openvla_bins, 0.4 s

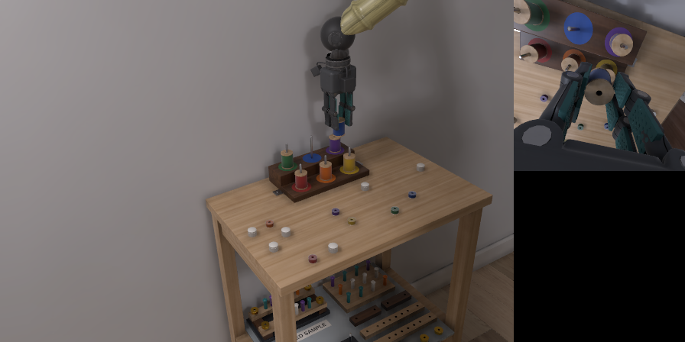R 221 -140 1401, 9 86 49, 88 -30 37, 31. Base. Camera 776, -8 -86 -50

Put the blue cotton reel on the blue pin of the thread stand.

75 120 139 128 128 128 53 128 128 128
